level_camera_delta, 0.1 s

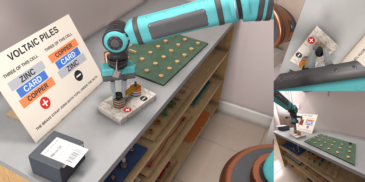R -59 696 934, 0 100 -1, -97 0 -22, 24. Camera 775, 0 59 81, 100 -1 0

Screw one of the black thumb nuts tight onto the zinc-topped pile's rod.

R501500501500521500476
